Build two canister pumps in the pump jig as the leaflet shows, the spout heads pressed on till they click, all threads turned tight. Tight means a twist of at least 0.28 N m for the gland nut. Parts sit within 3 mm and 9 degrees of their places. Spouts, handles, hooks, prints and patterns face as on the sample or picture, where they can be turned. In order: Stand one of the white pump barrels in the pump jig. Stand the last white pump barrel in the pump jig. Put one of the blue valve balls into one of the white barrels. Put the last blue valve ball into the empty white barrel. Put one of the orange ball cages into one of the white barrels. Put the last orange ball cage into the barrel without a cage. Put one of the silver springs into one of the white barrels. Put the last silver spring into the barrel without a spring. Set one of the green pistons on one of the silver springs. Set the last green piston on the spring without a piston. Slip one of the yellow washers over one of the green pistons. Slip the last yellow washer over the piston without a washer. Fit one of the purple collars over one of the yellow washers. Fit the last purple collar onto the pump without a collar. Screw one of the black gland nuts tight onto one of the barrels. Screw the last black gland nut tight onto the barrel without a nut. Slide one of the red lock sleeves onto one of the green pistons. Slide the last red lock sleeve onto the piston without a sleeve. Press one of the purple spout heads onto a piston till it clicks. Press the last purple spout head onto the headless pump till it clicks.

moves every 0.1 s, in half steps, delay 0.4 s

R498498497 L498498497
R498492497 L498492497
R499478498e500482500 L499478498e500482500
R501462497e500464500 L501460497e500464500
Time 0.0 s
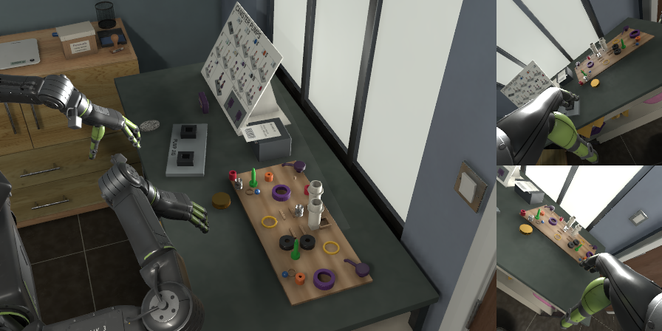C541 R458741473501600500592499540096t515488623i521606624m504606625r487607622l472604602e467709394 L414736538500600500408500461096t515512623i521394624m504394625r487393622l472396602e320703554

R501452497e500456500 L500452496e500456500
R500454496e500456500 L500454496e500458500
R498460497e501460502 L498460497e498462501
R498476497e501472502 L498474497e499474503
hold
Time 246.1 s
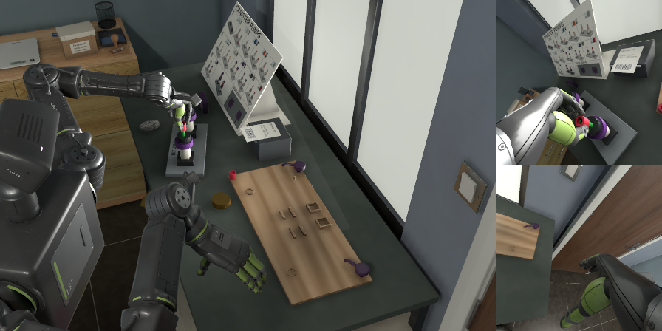C541 R490728431501600500599499485096t515488623i521606624m504606625r487607622l472604602e455697360 L452757595500600505468504405015t516469624i521439625m504440625r487444622l472443610e366706569

Lt500498500i500502500m500501500
L499500498t500501500i500499500m500499500r500499500l500499500
L499498498t500503500i500497500m500497500r500496500l500496500
Lt500505500i500495500m500495500r500494500l500494500
Lt500506500i500493500m500492500r500491500l500488500
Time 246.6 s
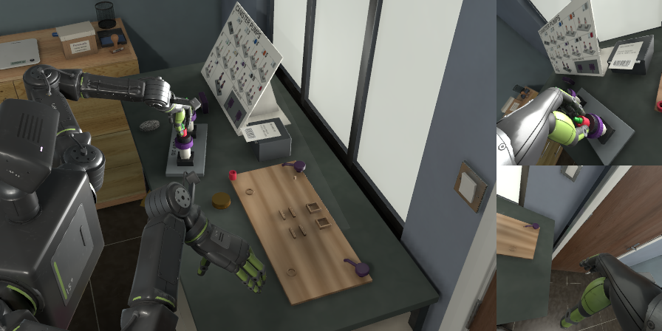C541 R490728431501600500599499485096t515488623i521606624m504606625r487607622l472604602e455697360 L452763595501600502468502405016t516470624i521439625m504440625r487444622l472443610e366707569

Lt500503500r500490500l500489500
Lm500497500r500492500
L499494498
L499474498
L502454496500502500500t500501500i500499500m500498500r500498500l500498500e500500500
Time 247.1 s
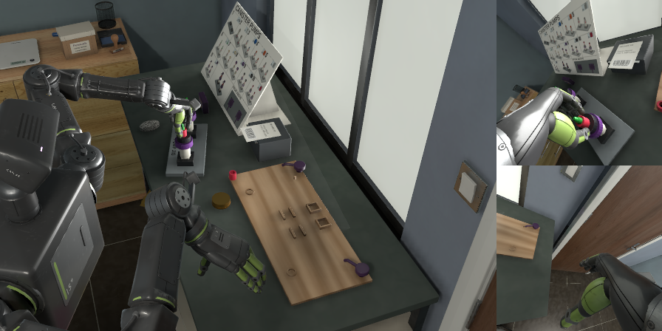C541 R490728431501600500599499485096t515488623i521606624m504606625r487607622l472604602e455697360 L452763595501600502468502405029t515476624i521432626m504433626r487436622l472433610e366707569

L522450486500508500500e514502508
L544462476500514500500e534502517
L563496466498522501500e550506523
L575528461498526501500e562510525
L575544458500526500500
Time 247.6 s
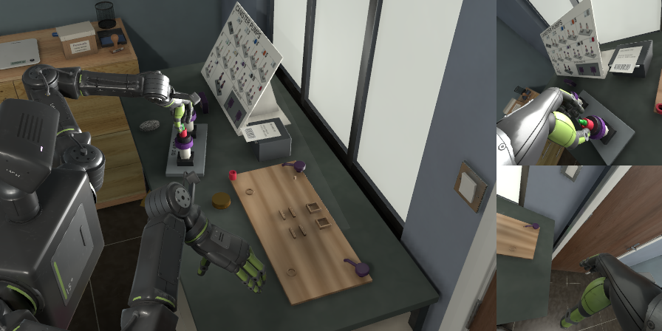C541 R490728431501600500599499485096t515488623i521606624m504606625r487607622l472604602e455697360 L453756595501600502466502406031t515476624i521430626m504430626r487429622l472427610e366707569

L573550458500526500500
L569554460500528500500
L567560464500528500500
L560564468500526500500
L549566472500524500500
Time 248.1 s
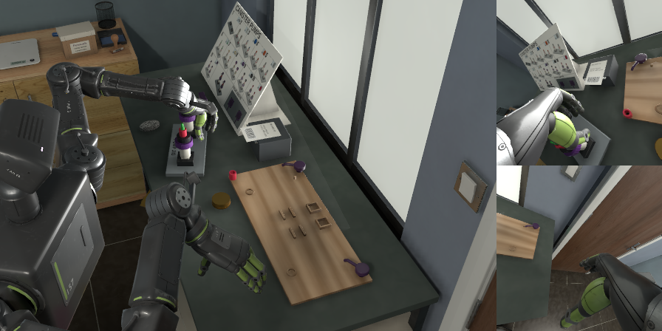C541 R490728431501600500599499485096t515488623i521606624m504606625r487607622l472604602e455697360 L469759587501600501449501414033t515477624i521430626m504429626r487429622l472427610e379709575

L531558481500520500500
L514544489499514498500
L503520493
hold
L497496499500500500500
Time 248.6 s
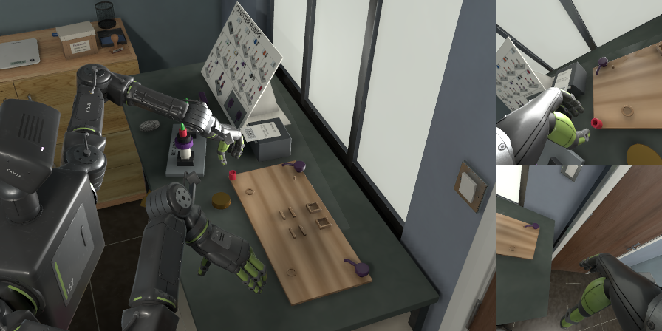C541 R490728431501600500599499485096t515488623i521606624m504606625r487607622l472604602e455697360 L488779577500600500428500431033t515477624i521430626m504429626r487429622l472427610e396712579

hold
hold
L499518498
L497536499
L497532499
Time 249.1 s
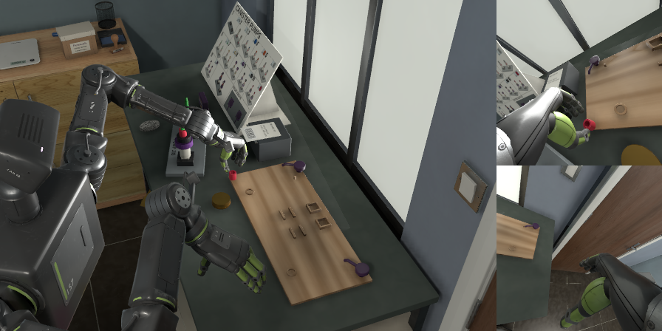C541 R490728431501600500599499485096t515488623i521606624m504606625r487607622l472604602e455697360 L489783577500600500425500434033t515477624i521430626m504429626r487429622l472427610e398713579

L497518499t500495500i500506500m500506500r500505500l501505500
L499508498
Lt500495500i500506500m500506500r500505500l500505500
Lt500496500i500506500m500506500r500505500l500505500
L497498499t499496500i500506500m500506500r500505500l500506500
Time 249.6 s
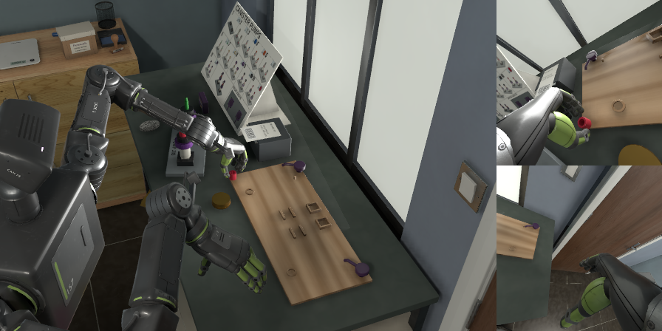C541 R490728431501600500599499485096t515488623i521606624m504606625r487607622l472604602e455697360 L489789577500600500425500434032t515477624i521430626m504429626r487429622l472427610e400713579

Lt499496500i500506500m500506500r500505500l500506500
Lt500500499i500502499m500501499r500506500l500507500
Lt501495499i499503499m500501499r500507500l500506500
L497494499t501490497i499504498m500502498
L493478504502502499500t501487497i499506498m500503499
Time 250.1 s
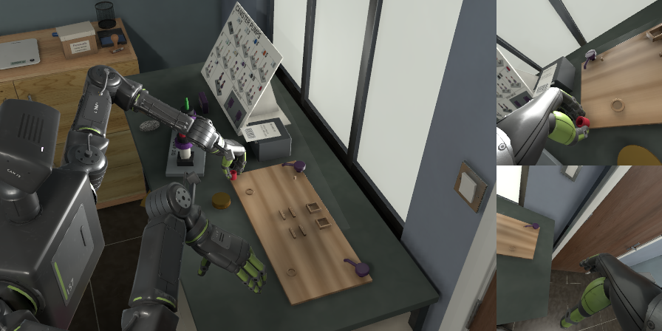C541 R490728431501600500599499485096t515488623i521606624m504606625r487607622l472604602e455697360 L490790577500600500425500434017t515471625i522439626m504439626r487438622l472436610e401714579

L487456513
L473438533503500498500i500507498m500504499r500501500l500501500e455488495
L460428553504498500500e436484492
L453428562504500500500e434482489
L450430568504500500500
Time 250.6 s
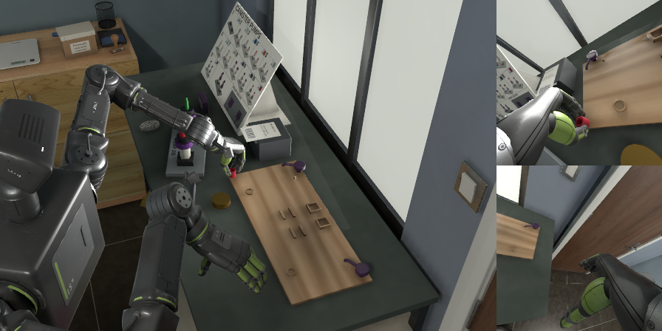C541 R490728431501600500599499485096t515488623i521606624m504606625r487607622l472604602e455697360 L489788578500600500424500435015t516469624i521440625m504439626r487445622l472443610e400713579

L450432571504500500500
L450436568504500500500
L448436572506500501500
L448438572506500501500
L446442573504500500500
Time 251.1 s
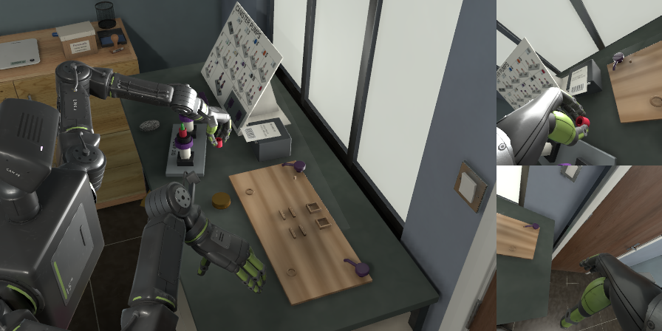C541 R490728431501600500599499485096t515488623i521606624m504606625r487607622l472604602e455697360 L477769594501600504425504434014t516469624i522440626m504439626r487446622l472444610e384708576

L447446575504500500500e471500487
L446454576504500500500e479508492
L448468572504500500500
L460494553504500500500
L477516528
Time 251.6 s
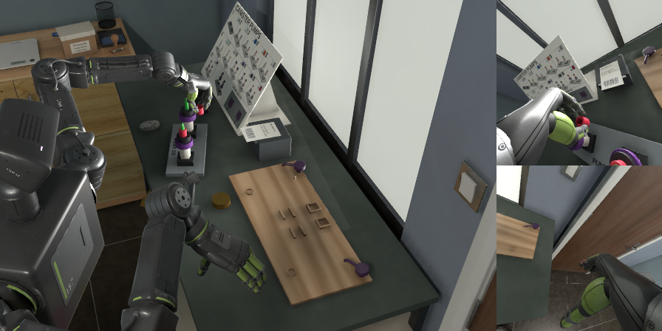C541 R490728431501600500599499485096t515488623i521606624m504606625r487607622l472604602e455697360 L463753614501600509425506435014t516469624i522440626m504439626r487446622l472444610e372703571

L490514511503500501500
L498504501
hold
hold
hold
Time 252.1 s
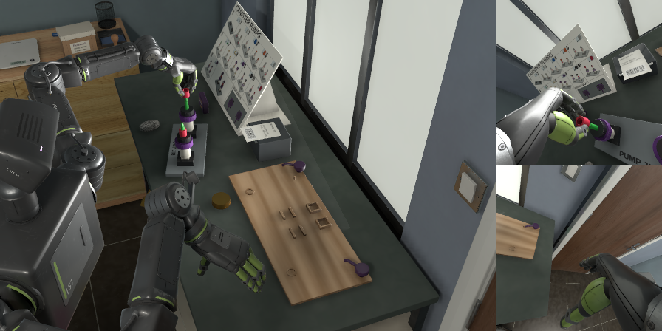C541 R490728431501600500599499485096t515488623i521606624m504606625r487607622l472604602e455697360 L452750629501599512425509435014t516469624i522440626m504439626r487446622l472444610e367706569

hold
hold
L501498497
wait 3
L498504497507500500500
L499512494513498502500
L498514492512500500500t499490497m501505498
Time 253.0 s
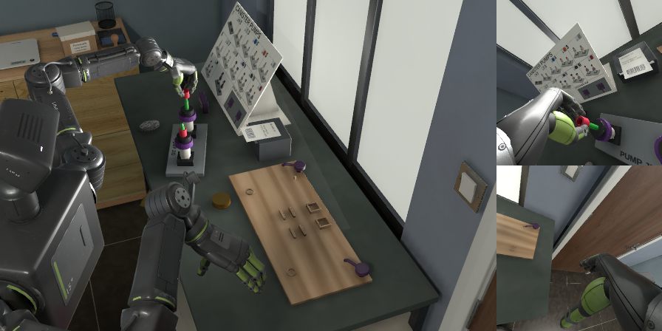C541 R490728431501600500599499485096t515488623i521606624m504606625r487607622l472604602e455697360 L453751629501599512425509435014t516469624i522440626m504439626r487446622l472444610e367706569

L499514494
L499510498502500499500
L500506500
L501504502
L499504503
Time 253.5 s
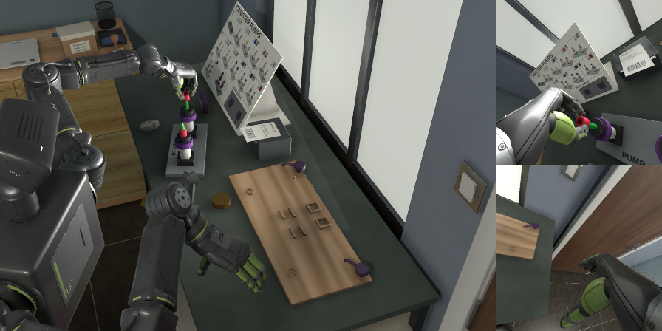C541 R490728431501600500599499485096t515488623i521606624m504606625r487607622l472604602e455697360 L452754628501598519425513436014t515469624i522440626m504439626r487446622l472444610e366705569

L499502503496500500500
L499502503489500502500
L499502503482500502500
L500502500480500503500
L499500498487500501500t501489497
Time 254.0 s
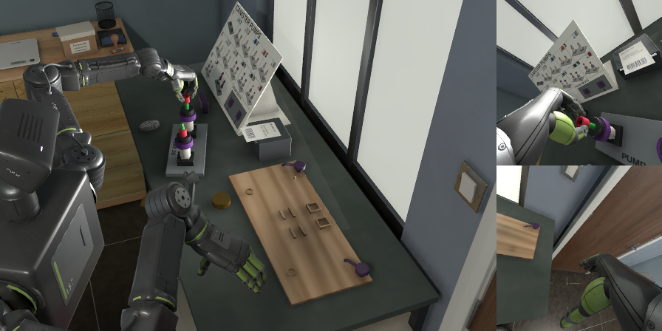C541 R490728431501600500599499485096t515488623i521606624m504606625r487607622l472604602e455697360 L452756629501598519425513435014t515469624i522440625m504439626r487446622l472444610e366706569

L501498497
hold
hold
L500510500497500499500
L501524502494500501500
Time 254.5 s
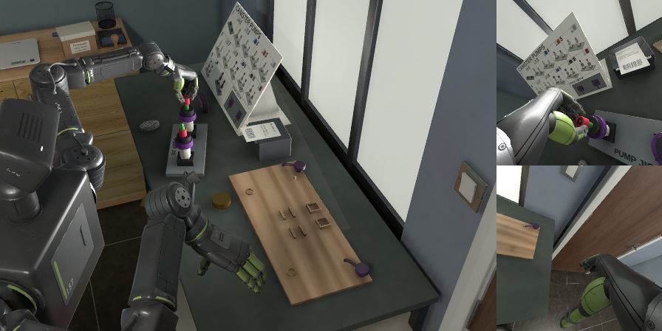C541 R490728431501600500599499485096t515488623i521606624m504606625r487607622l472604602e455697360 L452757630500600506425503434014t515469624i522440625m504439626r487446622l472444610e369707571

L500524500
L499516498497500499500t501492498i499505499m500504499
L499506498t500497499i500502499m500501499
Lt500501500i500499500m500499500r500499500l500499500
L500498496t500503500i500497500m500497500r500496500l500496500
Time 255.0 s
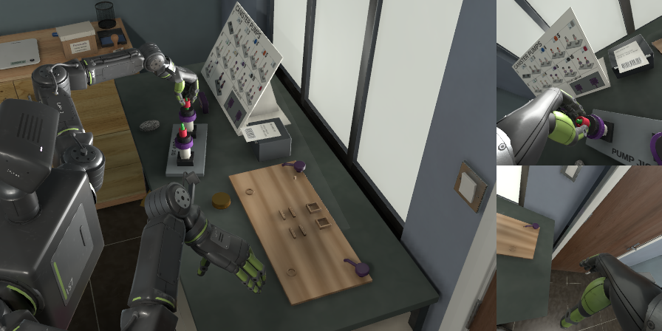C541 R490728431501600500599499485096t515488623i521606624m504606625r487607622l472604602e455697360 L453761630499600503425501434014t515469624i522440625m504439626r487446622l472444610e370708571

Lt500505500i500495500m500495500r500494500l500494500
L499498498t500507500i500491500m500491500r500489500l500486500
Lt500503500i500493500m500494500r500491500l500489500
Li499496500r500491500l500492499
L499492498
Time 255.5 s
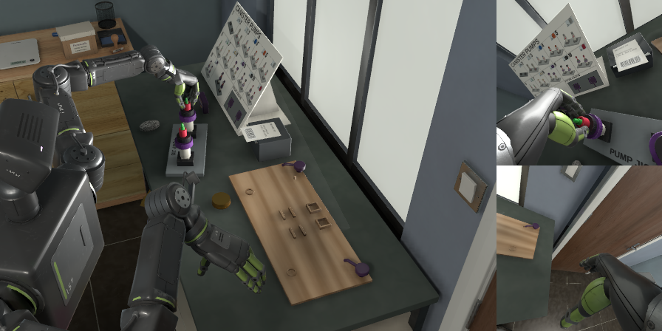C541 R490728431501600500599499485096t515488623i521606624m504606625r487607622l472604602e455697360 L453763630500600502425501434019t515472624i522438626m504437626r487444622l472441610e371709572

L501470497m500501499l500499500
L504450495t500505500i500495500m500495499r500494500l500494500
L526450482t500508500i500493500m500492500r500492500l500492500
L555460467500498500500m500493500
L577482457
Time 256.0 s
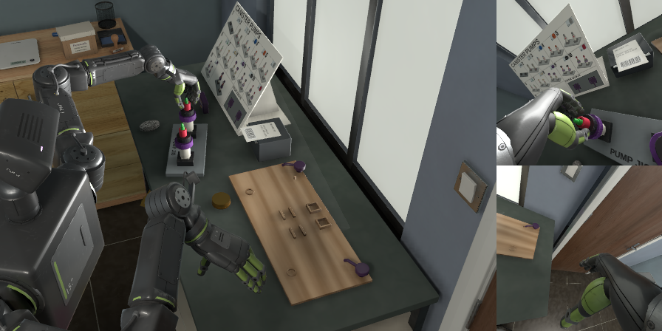C541 R490728431501600500599499485096t515488623i521606624m504606625r487607622l472604602e455697360 L453761630500600502425501434030t515476624i521430626m504430626r487431622l472429609e371709572

L590502452500498500500
L592514448500498500500
L589516450500498500500
L589518450499498498500
L588518448499498498500
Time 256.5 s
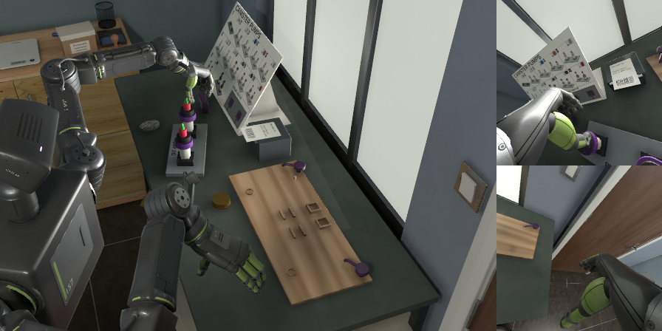C541 R490728431501600500599499485096t515488623i521606624m504606625r487607622l472604602e455697360 L463752624500600502425501434045t515483624i521424626m504423625r487423622l472421609e377705574

L586520449
L587524451500498500500
L586526452
L586526449501498497500
L585526450501496497500
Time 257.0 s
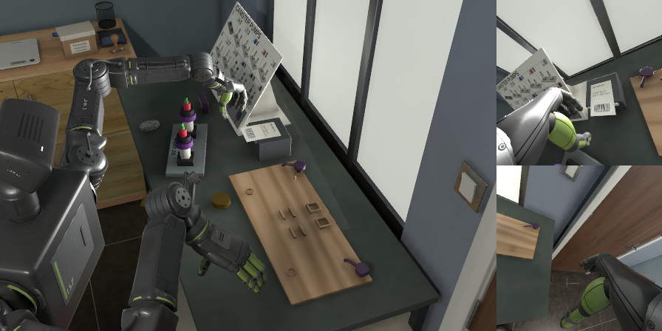C541 R490728431501600500599499485096t515488623i521606624m504606625r487607622l472604602e455697360 L492758610500600501427500432045t515483624i521423626m504423625r487423622l472421609e396708578

L585528450
L583532451
L581536453500498500500
L578542455e584534460
L571544459501498497500
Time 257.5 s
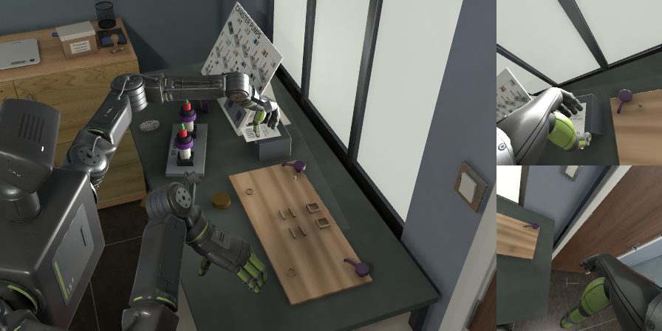C541 R490728431501600500599499485096t515488623i521606624m504606625r487607622l472604602e455697360 L516766597500600500428500430045t515483624i521423626m504423625r487423622l472421609e419719578

L549540470
L526536482
L509520492
hold
L497496499500500500500
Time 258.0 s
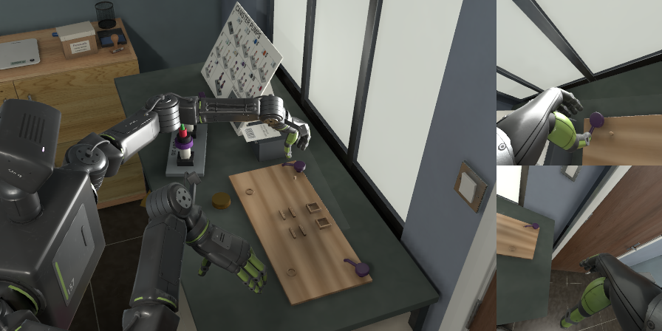C541 R490728431501600500599499485096t515488623i521606624m504606625r487607622l472604602e455697360 L538778586500600500429500429045t515483624i521423626m504423625r487423622l472421609e442730569

hold
hold
hold
hold
hold
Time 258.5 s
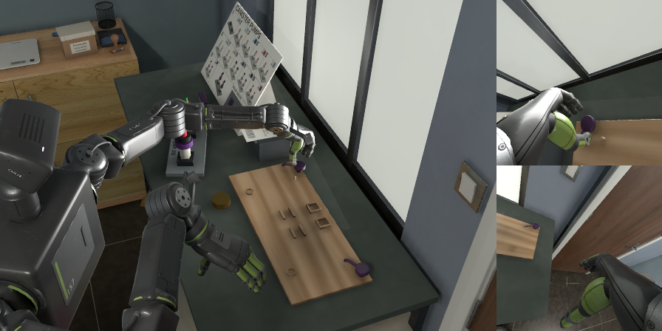C541 R490728431501600500599499485096t515488623i521606624m504606625r487607622l472604602e455697360 L541782584500600500430500429045t515483624i521423626m504423625r487423622l472421609e445732567

L494496499
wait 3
L499514498
L501532497
L499532498
L497518499t500494500i500506500m500505500r500505500l500506500
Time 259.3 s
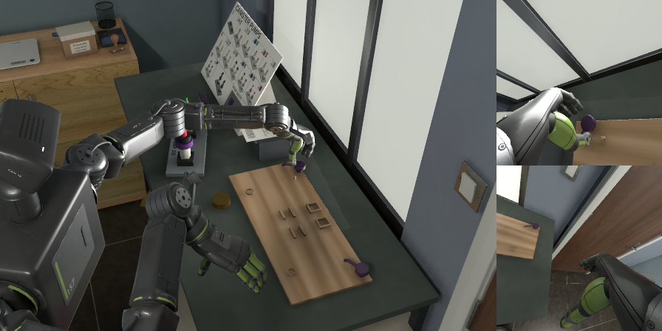C541 R490728431501600500599499485096t515488623i521606624m504606625r487607622l472604602e455697360 L541782584500600500430500429045t515483624i521423626m504423625r487423622l472421609e445732567

L497506499
L498502497i500506500m500505500r500505500l500506500
Lt500496500i500506500m500505500r500505500l501506500
Lt500496500i500506500m500505500r500505500l501505500
L497496499i500504500m500505500r500505500l500505500
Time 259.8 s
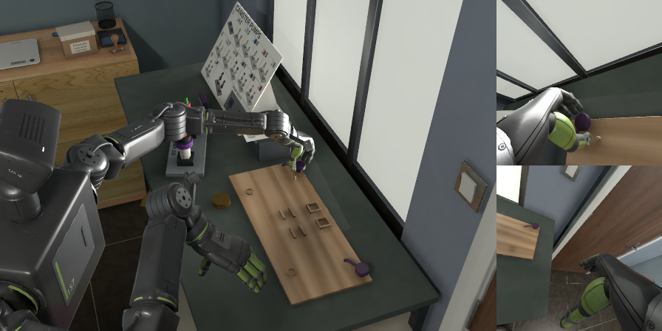C541 R490728431501600500599499485096t515488623i521606624m504606625r487607622l472604602e455697360 L541788584500600500430500429043t515482624i521425626m504424625r487424622l472422609e446734566

Lt500499500m499500500r500507500l500505500
Lt501493499i500505499m500500499
L497494499t501488497i500507498m500502499
L496476500t501484496i500509497m501504499
L489452502500498500500
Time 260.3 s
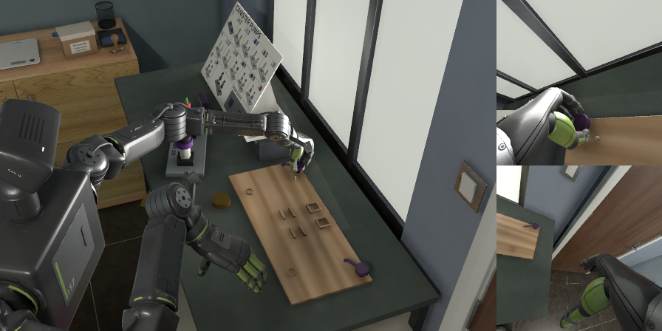C541 R490728431501600500599499485096t515488623i521606624m504606625r487607622l472604602e455697360 L541789584500600500430500429031t515477625i521432626m504431625r487432622l473431609e446735566

L464436515500496500500t501490498i499508498m500504499r500501500l500502500
L440430528500494500500t501491498
L424434537500494500500t501490498l500501500
L417442541500494500500t501488498i500509498
L416448542500494500500t501486497i500510498m500505499
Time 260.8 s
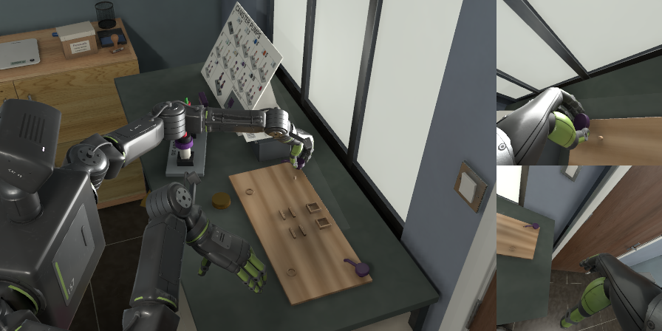C541 R490728431501600500599499485096t515488623i521606624m504606625r487607622l472604602e455697360 L540784585500600500430500429029t515475624i521433626m504431625r487438622l473435609e445733567

L416450542498494501500
L414452543498494501500
L412454544500494500500
L412456544500494500500e424466509
L411458546498494501500
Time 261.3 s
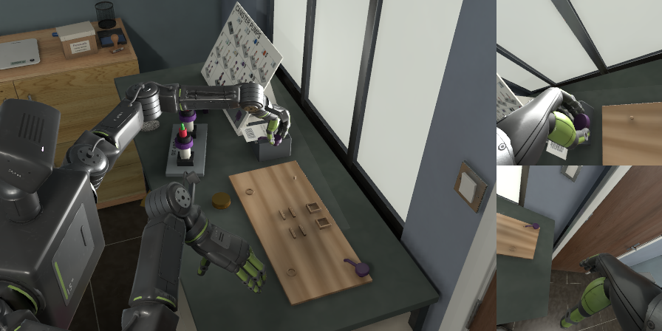C541 R490728431501600500599499485096t515488623i521606624m504606625r487607622l472604602e455697360 L523770594501600501434501425029t515476624i521433626m504431625r487439622l473437609e426723576

L411460546498494501500
L412462544500494500500
L410462544500494500500
L408466545500494500500
L407470548501494502500
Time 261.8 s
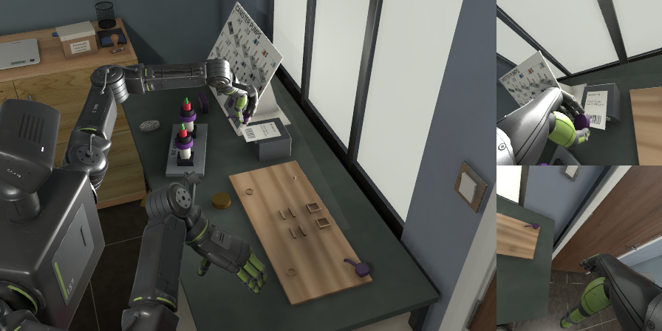C541 R490728431501600500599499485096t515488623i521606624m504606625r487607622l472604602e455697360 L497757607501600500439500421028t515476624i521433626m503432626r487439622l473437609e404712579

L407474548501494502500e439496486
L409482547500494500500e440498483
L416492542500494500500e450498484
L437508532
L464522518500498500500
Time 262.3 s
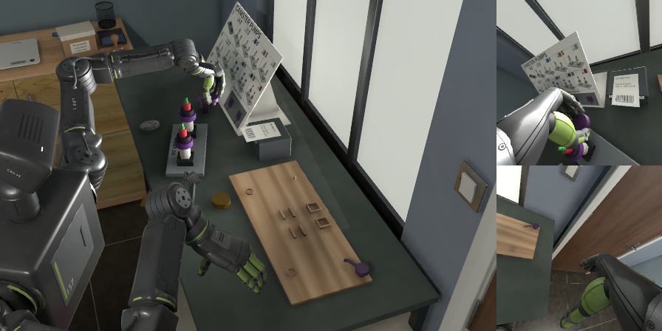C541 R490728431501600500599499485096t515488623i521606624m504606625r487607622l472604602e455697360 L472748619500600500443500418028t515476624i521433626m503432626r487439622l473437609e384705576

L486516504
hold
L501498497
hold
hold
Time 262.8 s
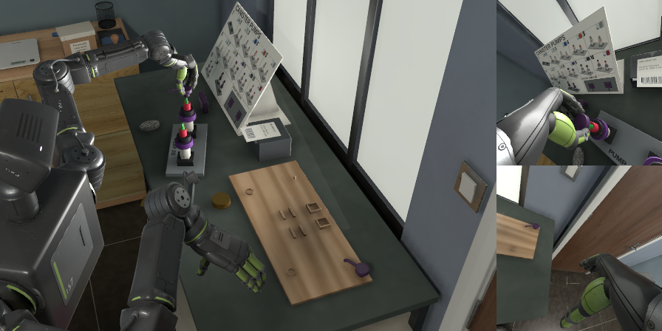C541 R490728431501600500599499485096t515488623i521606624m504606625r487607622l472604602e455697360 L453749629500600500447500415028t515476624i521433626m503432626r487439622l473437609e372705572

hold
hold
L501498497
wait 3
L500498500498488501500
L499502503498480501500
L499504503498486501500
L498504501
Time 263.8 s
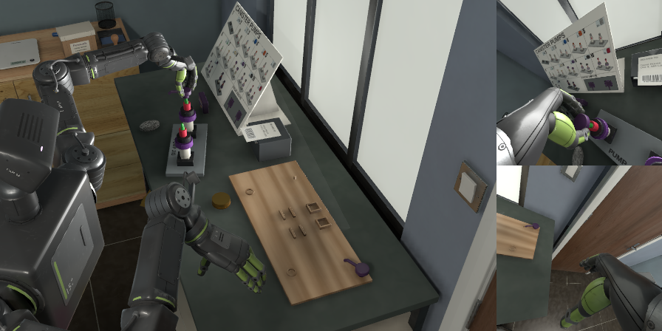C541 R490728431501600500599499485096t515488623i521606624m504606625r487607622l472604602e455697360 L453750629500600500447500415028t515476624i521433626m503432626r487439622l473437609e372705572

L497504499
L497502499
L499502498
L501504497
hold
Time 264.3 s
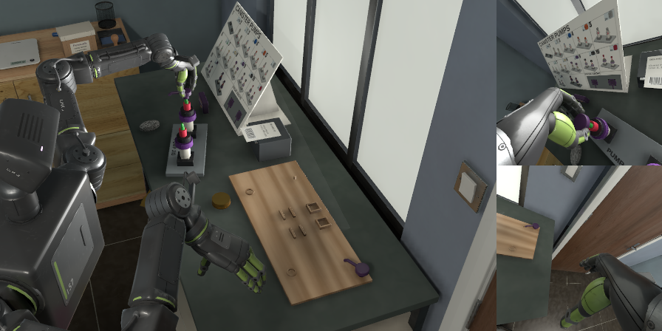C541 R490728431501600500599499485096t515488623i521606624m504606625r487607622l472604602e455697360 L453751630499600498455498411028t515476624i521433626m503432626r487439622l473437609e374705572

hold
hold
Lt503477493i499515495m501507497
L499502498t504465487i499521493m501511496
L499508498499500498500t504465486i499521492
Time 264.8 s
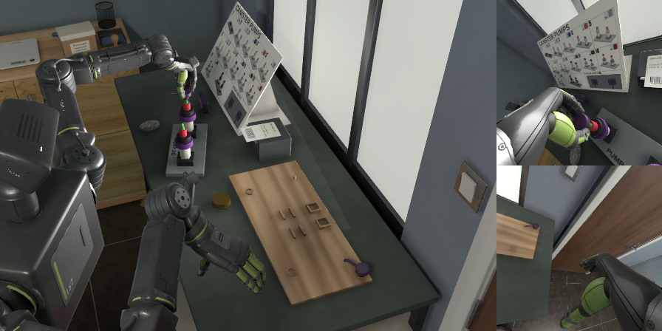C541 R490728431501600500599499485096t515488623i521606624m504606625r487607622l472604602e455697360 L453752630500600499455499411028t515476624i521433626m503432625r487439622l473437609e374705572

L499514498499498498500t504464486i499522492m501512496r500501500l500501500
L496520498497498499500t504465486
L499524498i498522492
L497528499496500500500
L498532501
L498530501497500502500
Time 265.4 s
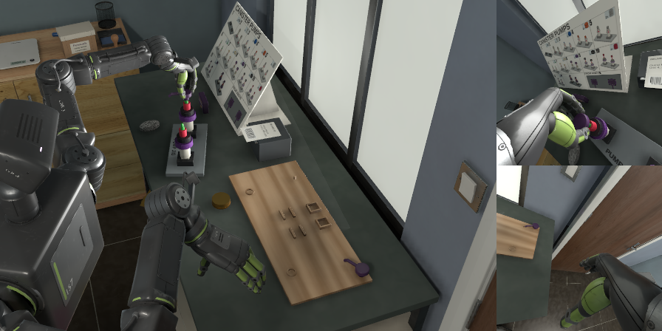C541 R490728431501600500599499485096t515488623i521606624m504606625r487607622l472604602e455697360 L453753630501600498456499410026t515474624i522434626m504432625r487439622l473437609e374705572

L500524500
hold
hold
L497512499
L497500499t502473491i499517495m500508498
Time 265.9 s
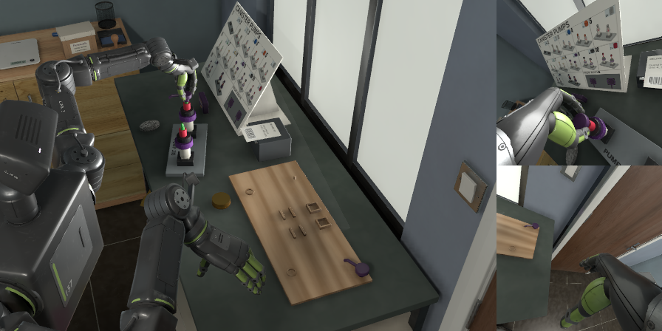C541 R490728430501600500599499485096t515488623i521606624m504606625r487607622l472604602e455697360 L453754630502600497456498410026t516474624i522434626m504432625r487440622l473438609e374706573

L500500500t501490498i500506499m500503500
Lt500501500i500499500m500499500r500499500l500499500
Lt500503500i500497500m500497500r500496500l500496500
Lt500504500i500495500m500495500r500494500l500494500
Lt500509500i499490500m500490500r500486500l499485500
Lt500507500i499492499m500493500r500489500l500487500
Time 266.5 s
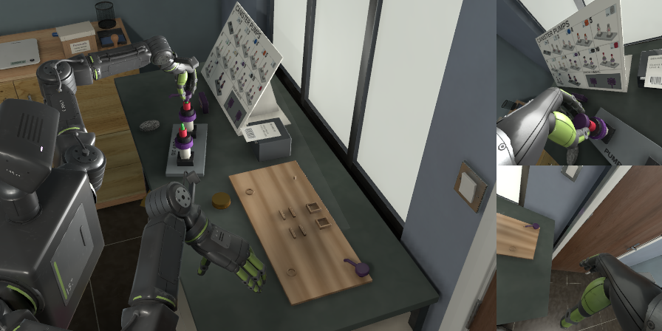C541 R490728431501600500599499485096t515488623i521606624m504606625r487607622l472604602e455697360 L453754631502600496456497410028t516475624i522433626m504431625r487439622l473438609e374706573

Lt500503500i499496499m500499500r500491500
hold
Li500501500
L498492497i500500501m500499500r500499500l500499500
L500472496i500499500m500499500
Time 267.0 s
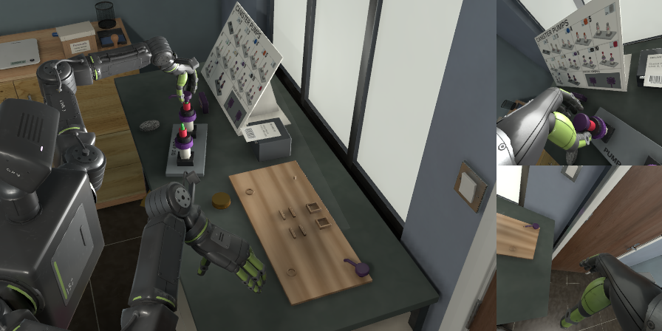C541 R490728431501600500599499485096t515488623i521606624m504606625r487607622l472604602e455697360 L453754630501600496456497410045t515483624i521424626m504422625r487427622l472424609e374706573

L505450490500502500500t500501500
L528448462500508500500
L552458433500512500500
L563476419500514500500
L567490414500514500500i500501500
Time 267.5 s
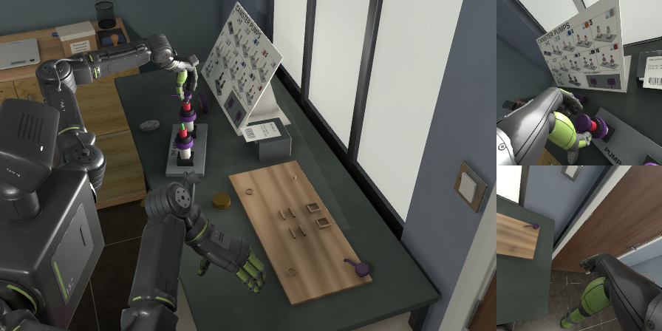C541 R490728431501600500599499485096t515488623i521606624m504606625r487607622l472604602e455697360 L453752630501600496456497410045t515483624i521423626m504423625r487423622l472421609e374705572

L567500414500514500500
L564502414500512500500
L564506414500514500500e546516514
L566508413502514499500
L566508413502514499500
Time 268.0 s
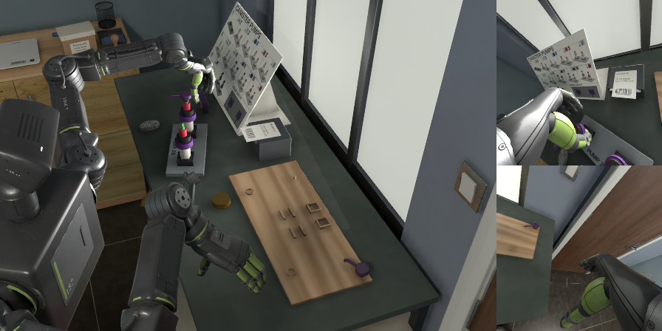C541 R490728431501600500599499485096t515488623i521606624m504606625r487607622l472604602e455697360 L468743611500600496446497416046t515484624i521423625m504423625r487423622l472421609e379703574

L564510414500514500500
L564512414500514500500
L564514414500514500500
L564516414499514498500
L563516415499512498500
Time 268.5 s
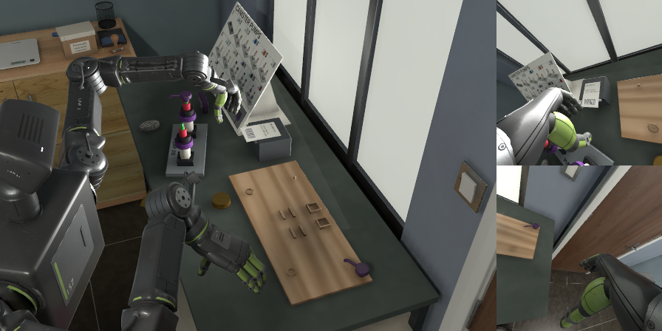C541 R490728431501600500599499485096t515488623i521606624m504606625r487607622l472604602e455697360 L487746588500600497435498424046t515484624i521423625m504423625r487423622l472421609e393706578

L564516414502514499500
L564516414502514499500
L563518415500514500500
L563518415500514500500e586542464
L563518415502514499500e583532459
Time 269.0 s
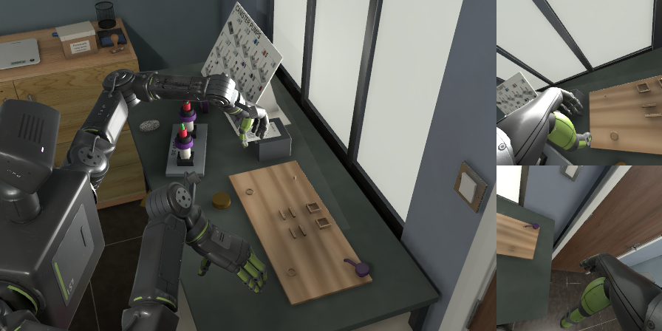C541 R490728431501600500599499485096t515488623i521606624m504606625r487607622l472604602e455697360 L506750565500600497426498433046t515484624i521423625m504423625r487423622l472421609e415716579

L563520415502514499500
L561522416502512499500
L561522416501512497500
L563522415501514497500
L562522417502514499500
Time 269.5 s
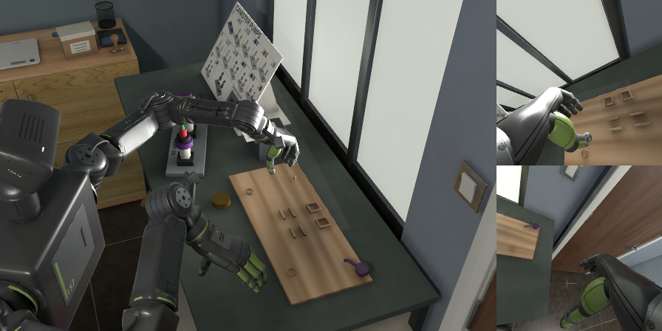C541 R490728431501600500599499485096t515488623i521606624m504606625r487607622l472604602e455697360 L524756542499600498418498443046t515484624i521423625m504423625r487423622l472421609e440728570

L560524418502514499500
L561526416499514498500
L559526417499514498500
L559528417501514497500
L560530418501514497500
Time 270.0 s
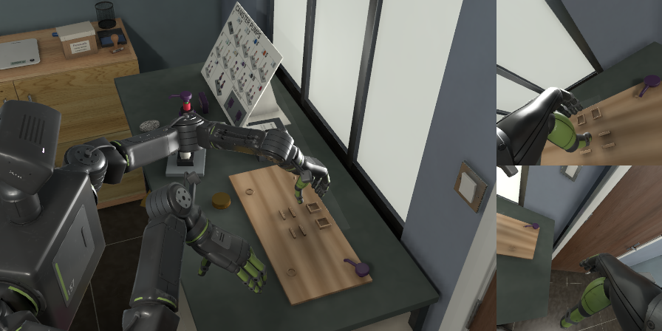C541 R490728431501600500599499485096t515488623i521606624m504606625r487607622l472604602e455697360 L541762522499600499412499453046t515484624i521423625m504423625r487423622l472421609e459736555

L560532418501514497500
L558534422501512497500
L552538428502512499500
L539536445501510497500
L525532464501508497500
